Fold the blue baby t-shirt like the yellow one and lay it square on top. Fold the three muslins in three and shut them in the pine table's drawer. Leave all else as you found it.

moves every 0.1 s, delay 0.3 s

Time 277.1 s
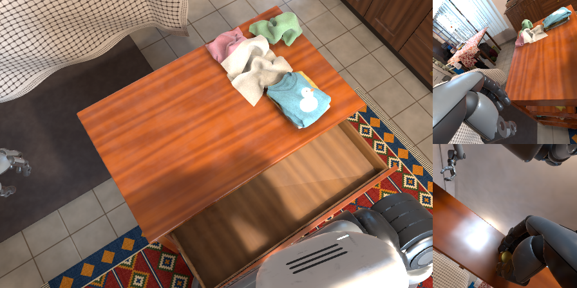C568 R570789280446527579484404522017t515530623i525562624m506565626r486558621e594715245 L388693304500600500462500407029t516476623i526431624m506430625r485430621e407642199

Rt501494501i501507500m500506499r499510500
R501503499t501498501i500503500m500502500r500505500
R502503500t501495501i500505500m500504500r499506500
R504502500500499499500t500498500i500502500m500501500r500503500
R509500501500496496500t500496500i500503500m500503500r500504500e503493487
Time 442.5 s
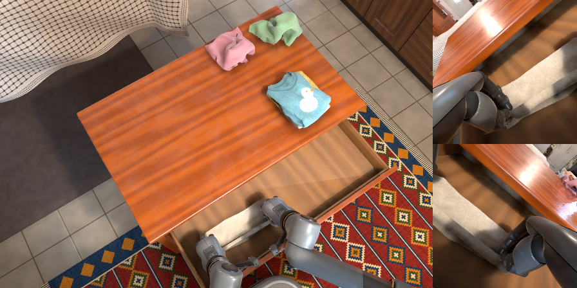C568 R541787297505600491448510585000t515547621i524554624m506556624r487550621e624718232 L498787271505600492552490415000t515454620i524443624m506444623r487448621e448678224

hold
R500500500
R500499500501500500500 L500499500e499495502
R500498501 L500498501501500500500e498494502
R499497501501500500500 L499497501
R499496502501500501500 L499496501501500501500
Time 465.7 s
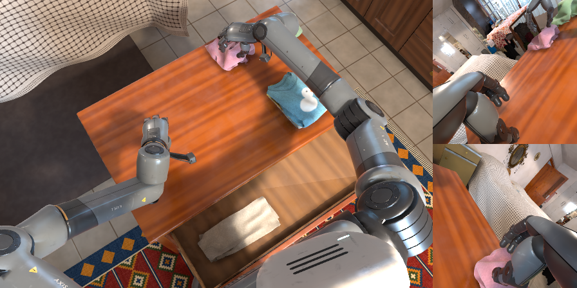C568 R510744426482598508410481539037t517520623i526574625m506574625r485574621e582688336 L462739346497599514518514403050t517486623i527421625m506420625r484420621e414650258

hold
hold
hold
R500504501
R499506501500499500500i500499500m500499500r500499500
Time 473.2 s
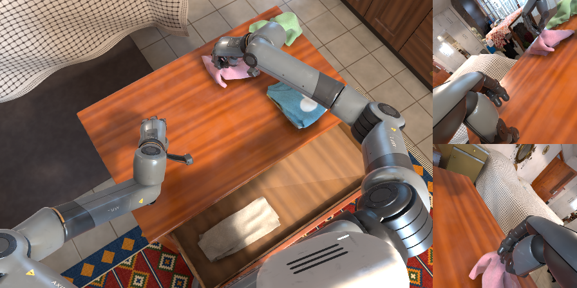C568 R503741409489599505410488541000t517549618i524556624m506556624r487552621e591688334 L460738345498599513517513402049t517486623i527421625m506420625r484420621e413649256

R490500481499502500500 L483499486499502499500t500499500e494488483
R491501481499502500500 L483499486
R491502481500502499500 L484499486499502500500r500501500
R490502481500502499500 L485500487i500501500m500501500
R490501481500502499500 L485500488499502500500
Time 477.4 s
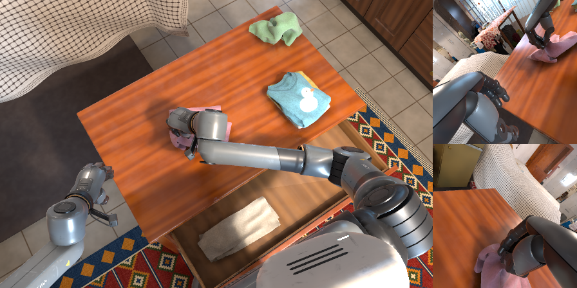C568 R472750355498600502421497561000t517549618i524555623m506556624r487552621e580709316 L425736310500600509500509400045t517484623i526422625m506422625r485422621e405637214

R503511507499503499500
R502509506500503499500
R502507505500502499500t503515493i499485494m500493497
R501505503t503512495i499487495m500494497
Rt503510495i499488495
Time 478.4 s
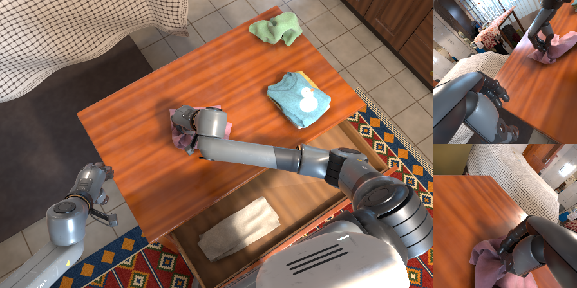C568 R474757360501600500425501567000t517548619i524556624m506553622r487553621e578710315 L425736310500600509500509400045t517484623i526422625m506422625r485422621e405637214

hold
Rr500502500
Rt500497500i500502500m500502500r500503500
R501500501500501500500i500503500m500503500r500503500
R501499501m500502500
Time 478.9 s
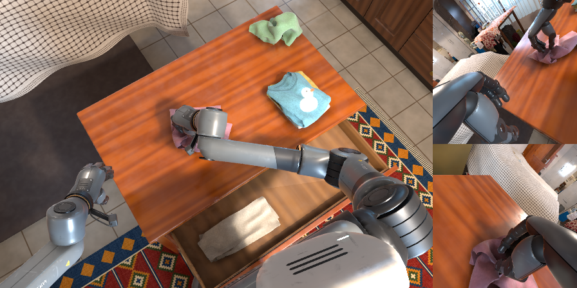C568 R474757360501600500425501567012t517533624i525561625m506561624r486561621e578710315 L425736310500600509500509400045t517484623i526422625m506422625r485422621e405637214

R500498500t500496500i500504500m500503500r500503500
R500498500t500497500
Rm500502500r500502500
hold
hold
R501498500500501500500t500498500i500502500m500502500r500502500 L502502501500501500500
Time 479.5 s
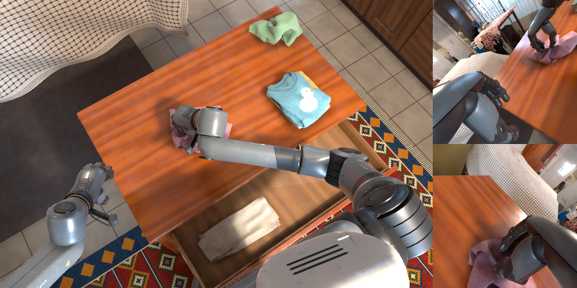C568 R474756361501600500426501567021t517528624i525566625m506565624r486565621e578710315 L425736310500600509500509400045t517484623i526422625m506422625r485422621e405637214

R501496500t500497500m500503500r500503500 L504502502r500501500
R502495501500502500500t500497500i500502500 L507503504500501500500i500501500
R504493501500503500500t500497500i500502500m500502500r500502500 L510503505500501500500m500501500
R506490502500504500500i500502500m500502500r500502500 L512504507499502500500
R508488503500505500500t500498500i500502500m500502500r500502500 L514505508
R510488503500507500500 L516506509500502500500t500499500
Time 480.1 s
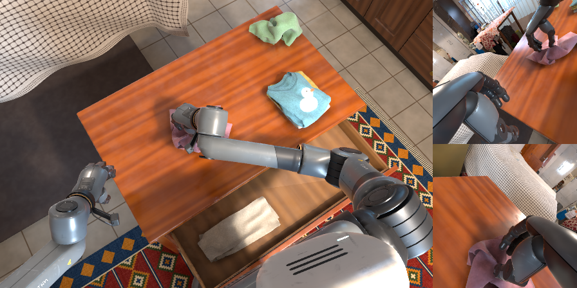C568 R475754361500600500427501569027t517525623i525568625m506568624r485569621e578710315 L427736311500600509499509400045t517484623i526422625m506422625r485422621e405638215

R511488502500508500500t500498500i500502500m500502500r500502500 L516506509500503500500t500500501r500501500
R512489503500508500500r500501500 L515506509500503500500t500499500i500501500
R512492503500507500500t500498500r500501500 L516506509500502500500
R512496503500507500500e506499500 L516506509499502500500
R513499504500508500500i500501500m500501500r500501500 L516506509499502500500t500499500m500501500
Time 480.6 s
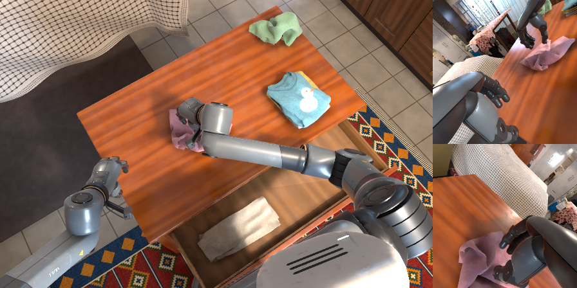C568 R480748362500600500435500576032t517523623i526571625m506571624r485571621e581710315 L434738316500600508495508400044t517484624i526423625m506423625r485423621e404640222

R514501504500508500500 L515507509500503500500
R515502504500508499500t500499500i500501500m500501500r500501500 L515508509500503500500i500501500r500501500
R516503503500507499500 L515507510499502500500e503501519
R517504503500508500500t500499500i500501500m500501500r500501500 L514507511499502500500e503500519
R518505505500508500500 L514508511499503500500e503502517
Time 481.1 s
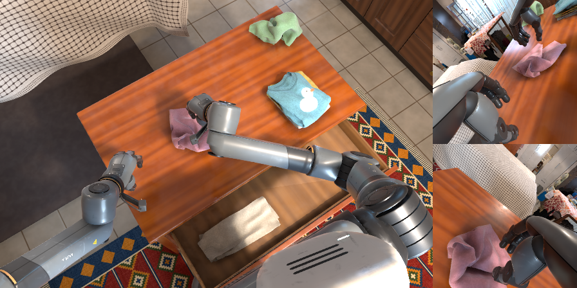C568 R487745364500600500447500585035t517521623i526573625m506573624r485573621e584711313 L443741321501600506490506401042t517482624i526424625m506424625r485423621e405643230

R519507505500508500500 L514508511e504504517
R519508504500509500500 L513509510499502500500e504502517
R518508504500508500500t500499500 L512508511499502500500e504501517
R516508504500507499500 L510507509500502500500e503500514
R514508503500506499500 L508505508500502500500e503500511
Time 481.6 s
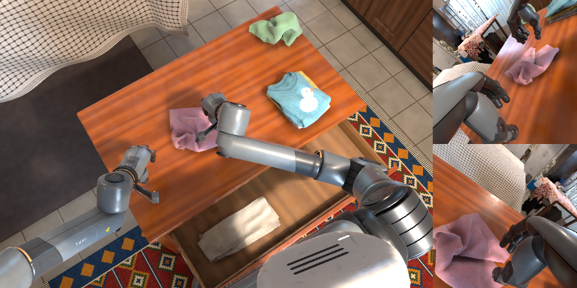C568 R496747366500600500461500592037t517520623i526574625m506574624r485574621e589712309 L451745326501600505486505401041t517482624i526425625m506424625r485424621e406646240

R510507502500504500500 L506505505
R507505502500503500500 L504504503
hold
hold
L500501500
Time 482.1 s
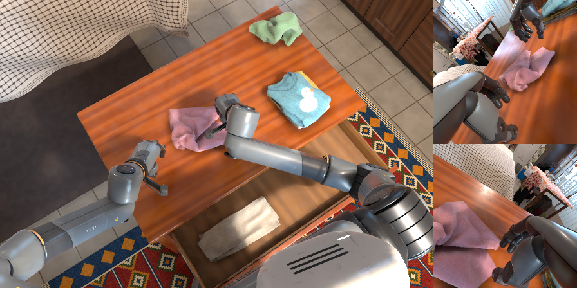C568 R505751368500600499473501596038t517520623i526574625m506574624r485574621e593713306 L456748331501600503483503402041t517482624i526425625m506424625r485424621e409647248

hold
Li500501500m500501500
R501501500 L501501501500499500500t500499500
R502500501501499500500 L501501503500496500500
R503498501 L502501505500493500500
R505497501501499501500 L503501506500491500500i500501500m500501500r500501500
R506496502501498501500 L504502507500489500500
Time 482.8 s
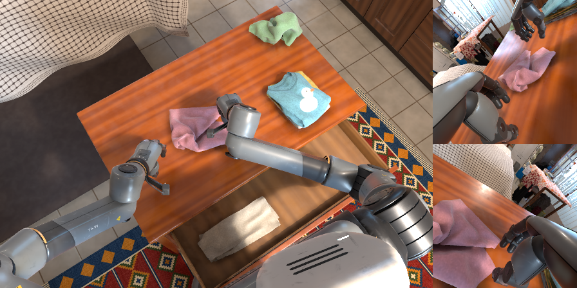C568 R506751369500600499474501596038t517520623i526574625m506574624r485574621e593713305 L456749331501600503484504401040t517482624i526425625m506425625r485424621e409648248

R507495503501497500500r500501500 L504502509500486501500r500501500
R508494503501496500500 L505502510499485501500t500499500r500501500
R509493503501496500500 L505502510499484500500t499500500
R509493502501496501500 L505502511500484500500t500499500e508503515
R509493502501496501500t500499500i500501500m500501500 L505503510500484500500r500501500e510504517
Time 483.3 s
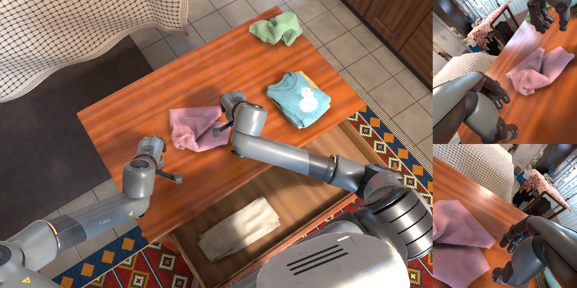C568 R509748370500600502470498595038t517520623i526574625m506574624r485574621e597712305 L458749335500600503505503400039t517481624i526426625m506426625r485425621e411650252

R509493502501496500500 L505504509500484500500t500499500m500501500
R509492503502495500500 L505504510500484500500
R509493502501495501500 L505504509500484500500t500499500i500501500
R510492502501495501500t500499500i500501500m500501500r500501500 L506504509500484500500r500501500
R511491501502494501500 L506506510499483500500t500496500i500503500m500502500e515508518
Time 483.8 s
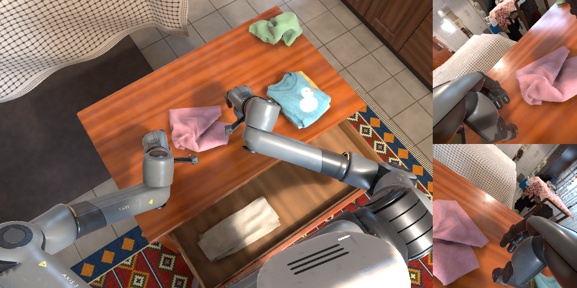C568 R514744371499600504462496593039t516519623i526575625m506575625r485575621e603709305 L461750341500600502536502407037t517481624i526426625m506426625r485426621e416654261

R512491501502494500500 L505509509499482500500t500499500i500501500m500501500e516510517
R511490501501494501500 L505511509500482500500e516511515
R511491501501494501500 L505513508500483500500
R510492502501494500500 L507514508500487500500
R508493502501494500500 L507514507500490500500
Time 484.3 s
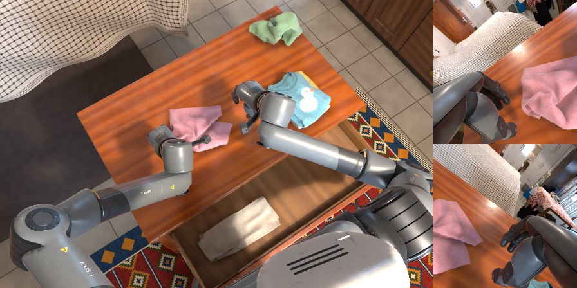C568 R520738372497600507452492588041t516518623i526575625m506576625r485576621e611705304 L464753346499600500564501423033t517478624i526428625m506428625r485427621e423660269

R505496502500496500500 L505515506500494500500
R503497502500497500500 L504514505500497500500
L504511503500498500500
R501500500500499500500 L503508501
L501504501
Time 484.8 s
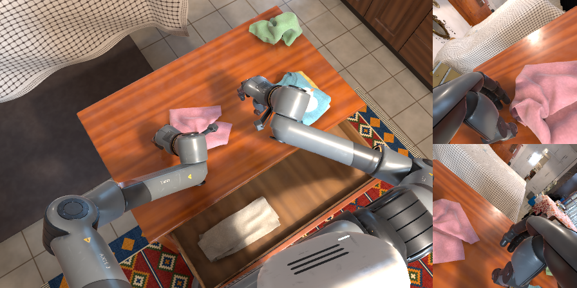C568 R524734373495600508444491582041t516518623i526575625m506576625r485576621e618700304 L467761350499600500578500437034t517479624i526428625m506428625r485427621e432668275

hold
R500501500
hold
L500501500
L501503501
L502506502
L503507503
L503506503
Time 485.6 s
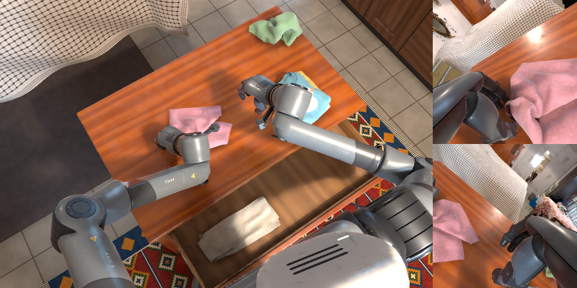C568 R524734373495600508443491582041t516518623i526575625m506576625r485576621e618699305 L468763350499600500579500438034t517479624i526428625m506428625r485427621e435671276

L501505502
L500504500t500497500i500502500m500502500r500503500
L500503499t500494499i500504499r501507500
L500504499t501483496i499510498m500505498
Lt502474492i499515496m500508497r500505500
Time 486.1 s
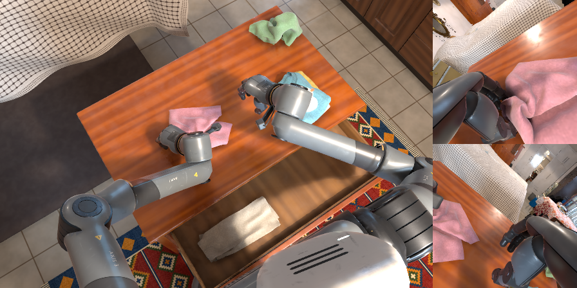C568 R524734373495600508443491582041t516518623i526575625m506576625r485576621e618699305 L469766352499600500579500438034t517479624i526428625m506428625r485427621e437673277

L500503500t502481494i499511497m500506498r500503500
Lt501495499i500504499m500503500r500503500
Lt500505502i500499501m500501501r500503500
L500502500t499507503i500498502r500503500
Lt499507503r500503500
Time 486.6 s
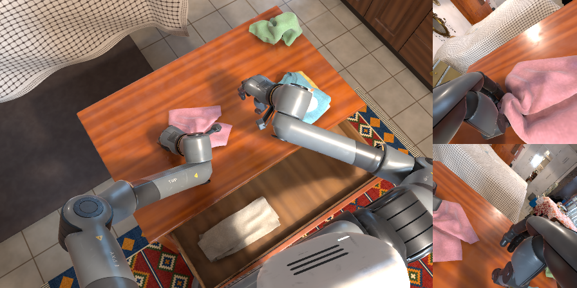C568 R524734373495600508443491582041t516518623i526575625m506576625r485576621e618699305 L469766352499600500579500438003t518457618i525441622m506436622r486435621e437673277

Lt499505502i500497501m500500501r500503500
Lt500504501i500497501
Lt500504501i500496501m500499501r500499500
Lt500506501i500495501m500498500r500495500
Lt500507502i501494502m500497501r499493500
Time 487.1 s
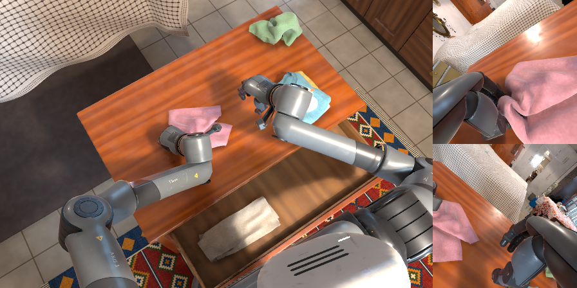C568 R524734373495600508443491582041t516518623i526575625m506576625r485576621e618699305 L469766352499600500579501438010t517465622i525440623m506436624r486440621e437673277

Lt500507501i501494501
Lt499507501i500494501m500498500r500497500
Lt499502501i500498501m500501500r500502500
L500503500t500494499i500503500m500502499r501506500
Lt501485496i499508498m500505498
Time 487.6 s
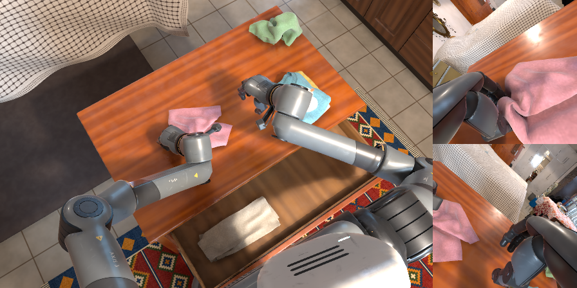C568 R524734373495600508443491582041t516518623i526575625m506576625r485576621e618699305 L469766352499600500579501438020t517471623i525435624m506434625r486434621e437673277

Lt502477492i499513496m500507498
Lt502480492i499511496m500506498r500502500
Lt503481492i499511496m500506498
Lt503483493r500502500
L500503500t502486494i499510497
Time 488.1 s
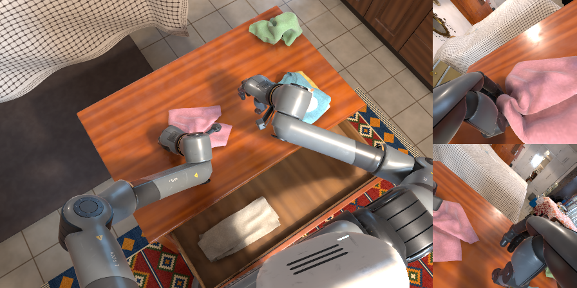C568 R524734373495600508443491582041t516518623i526575625m506576625r485576621e618699305 L469766352499600500579500438001t517458620i525442622m506439623r486439621e437673277

Lt501489496i499509498m500504499r500502500
Lt501494498i499506499m500503500r500502500
Lt501492497i499507498m500504499r500502500
L500503500t502488496i499509497m500505499r500502500
Lt502485494i499511496m500506498
Lt503478490i499515494m500508497
Lt503477489i499516494r500501500
Lm500509497
L499503500m500509496r500501500
Lt503476488i499517493r500501500
L500503500i499518493m500510496r500501500
hold
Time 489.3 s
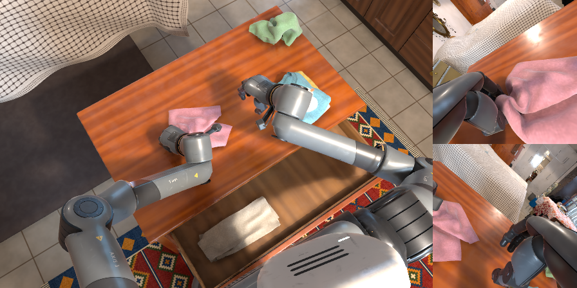C568 R524733373495600508443491582041t516518623i526575625m506576625r485576621e618699305 L469766352499600500579501438000t517457621i525441624m506441624r487445621e437673277

Lr500501500
hold
Lt504475488r500501500
L500501500
L499499499m500510495
L498497499i498519492
L497492498501501500500r500501500
L495488497t503475487
L495483497501501501500
L495479497501502502500
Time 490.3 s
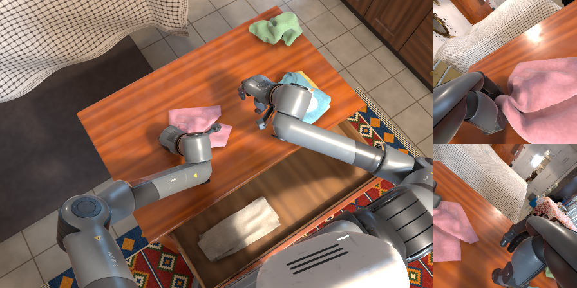C568 R524734373495600508443491582041t516518623i526575625m506576625r485576621e618699305 L469765351499600500579500438000t518457621i525441624m506441625r487447621e436673276

L495477497501502502500e488481497
L496477498501502501500e489481497
L497477499501503501500e490483496
L498477499501503502500e491483496
L498476499501504502500e491482496
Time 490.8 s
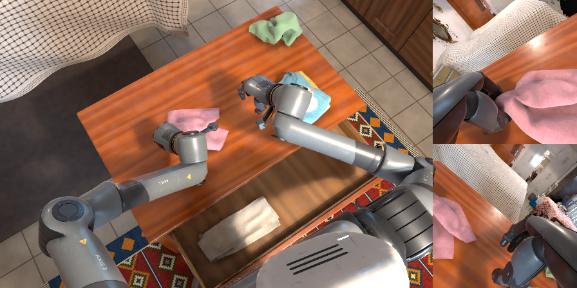C568 R524734373495600508443491582041t516518623i526575625m506576625r485576621e618699305 L466755350497600502577503436000t518457621i525441624m506441625r487448621e430666274

L498476499501505501500e490483494
L498475500502505501500e491484494
L498476500502505502500e493483496
L498476500501505502500e493483495
L499476499501505502500e493483494
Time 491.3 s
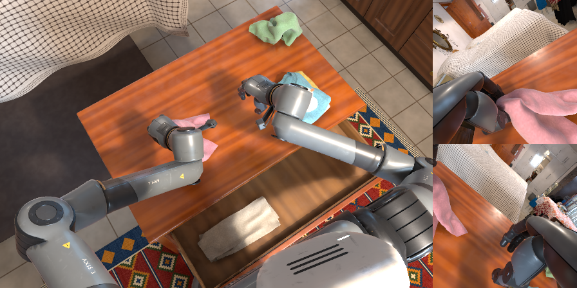C568 R524734373495600508443491582041t516518623i526575625m506576625r485576621e618699305 L464741349495600505572507431000t518457621i525441624m506441625r487448621e425657272

L499475500502505502500e493482493
L499476500502506502500e493482493
L499476500502506501500
L499476500502505501500
L499476499502505502500
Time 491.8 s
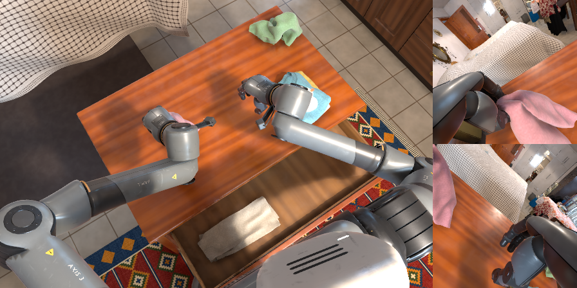C568 R524734373495600508443491582041t516518623i526575625m506576625r485576621e618699305 L463727350492599509565512425000t518457621i525441624m506441625r487448621e421649268

L500476499503505502500
L500476500503505502500
L500476500502505502500e498483493
L501475500503504502500e497482492
L501476499503504502500e496487491
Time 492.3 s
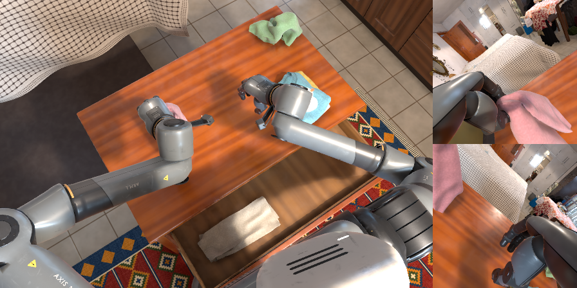C568 R524734373495600508443491582041t516518623i526575625m506576625r485576621e618699305 L463713350490598515556518419000t518457621i525441625m506441625r487448621e417641264

L501476500503505502500e496486490
L501476500503505501500
L501476500503505501500
L502476500503505502500
L502476500504504502500
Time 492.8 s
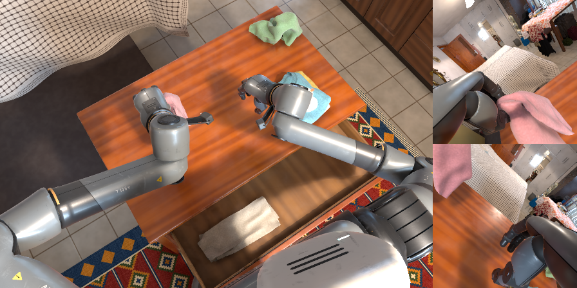C568 R524734373495600508443491582041t516518623i526575625m506576625r485576621e618699305 L463699350488597521548524415000t518457621i525441625m506441625r487448621e416634259

L502476500504504502500
L501476501504505502500e499486490
L502478501503505501500
L502482500503504501500
L502485500503503501500
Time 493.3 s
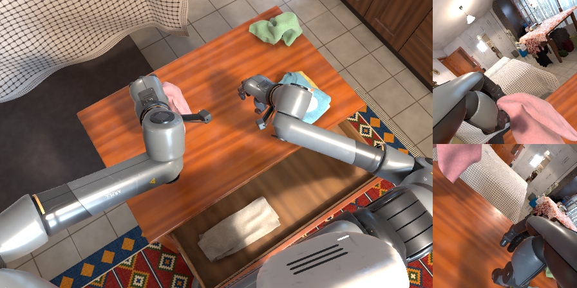C568 R524734373495600508443491582041t516518623i526575625m506576625r485576621e618699305 L464685350487595528539531414000t518457621i525441625m506441625r487448621e414629254

L501490500502502501500
L501493500
hold
L500500500
hold
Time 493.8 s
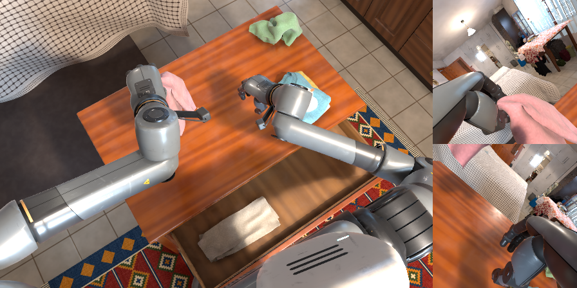C568 R524734373495600508443491582041t516518623i526575625m506576625r485576621e618699305 L465675351487593534533537413000t518457621i525441625m506441625r487448621e413625250

hold
hold
R499499501499500502500
R498498502498500504500 L500501500
R496496504496499507500
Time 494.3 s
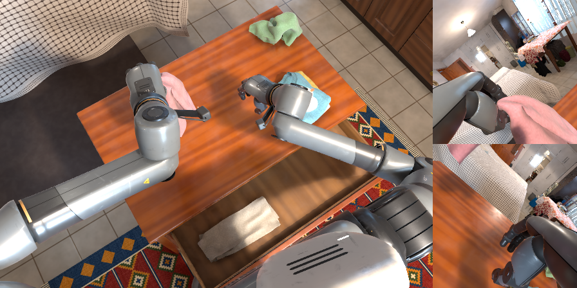C568 R524734373495600508443491582041t516518623i526575625m506576625r485576621e618699305 L465674351487593534532537413000t518457621i525441625m506441625r487448621e413624250

R494495505494498510500
R493493506493498512500
R492492506492499514500
R491490507492498516500
R490490507491498517500
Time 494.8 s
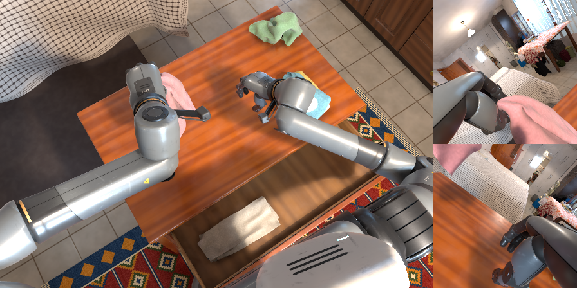C568 R522732375485599502443490581041t516518623i526575625m506576625r485576621e619699305 L465674351487593534532537413000t518457621i525441625m506441625r487448621e413624250

R490491507491498517500
R490492506491497517500
R490493505491497517500
R490493505491497517500
R490494505491497516500
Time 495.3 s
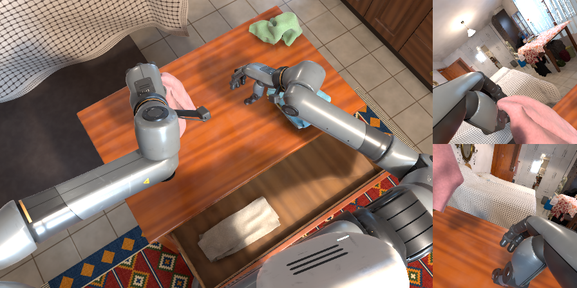C568 R516726378457589485443486581041t516518623i526575625m506576625r485576621e618698306 L465674351487593535532537413000t518457621i525441625m506441625r487448621e413624250

R489495504492497515500
R490495503493498514500
R493496502495498511500
R495498501496498508500
R496499501497499505500
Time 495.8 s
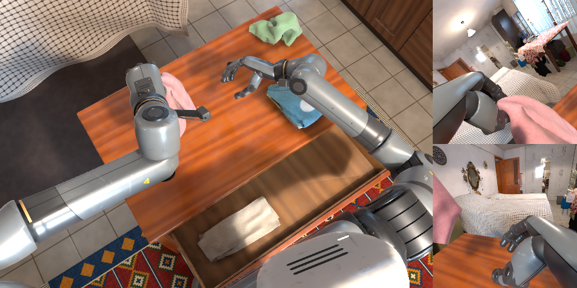C568 R509721380434568469443482580041t516518623i526575625m506576625r485576621e614700308 L465674351487593534532537413000t518457621i525441625m506441625r487448621e413624250

hold
hold
R500501499500500500500
hold
hold
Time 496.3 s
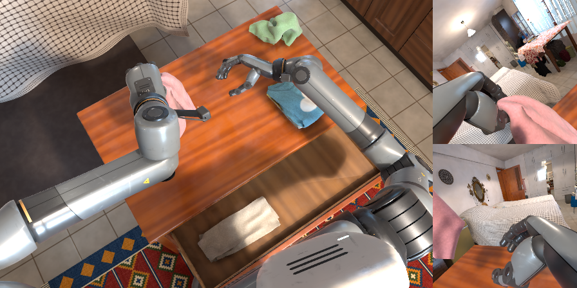C568 R506719381426556463444479580041t516518623i526575625m506576625r485576621e610703309 L465674351487593534532537413000t518457621i525441625m506441625r487448621e413624250

hold
R501502501 L499502501500502500500
R502502501 L498503502500504500500
R502501501501500499500 L496504502500505500500
R503502501502500497500 L495505503499507500500
R504502501502500497500 L494506504499510499500
R504502501502499497500 L493507505499511499500
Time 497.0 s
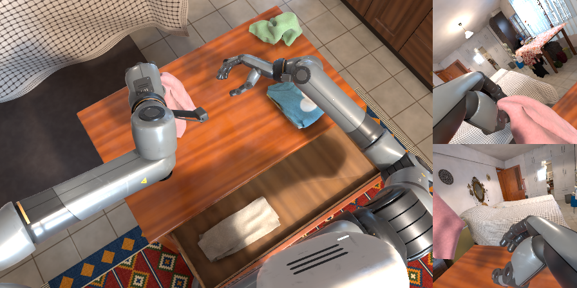C568 R507719381426556463444479580041t516518623i526575625m506576625r485576621e610703308 L464675352489593535529537412000t518457621i525441625m506441625r487448621e413625249

R504502501502499496500 L491509506498512500500
R504502501502500495500 L492510506498513500500e498498492
R504502501503500495500 L492510506498513500500
R505503501503500496500 L493511506498513500500
R505503501503500496500 L493512506498512500500
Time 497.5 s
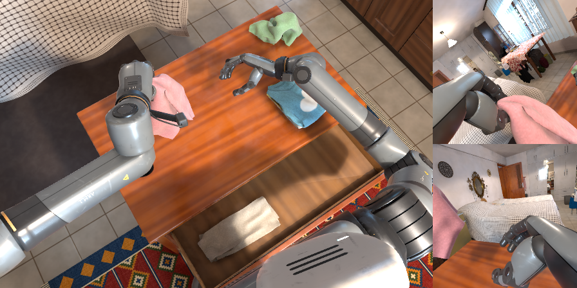C568 R509720382430563465442480579041t516518623i526575625m506576625r485576621e612701309 L461678354496594533511534406000t518457621i525441625m506441625r487448621e410627244

R504503501503499495500 L492512506498512500500
R503503500503499495500 L493513506498513500500
R503502500503500495500 L493513506498513500500
R503502500503500495500 L494513505498513500500
R504503500504499495500 L495513505498513501500
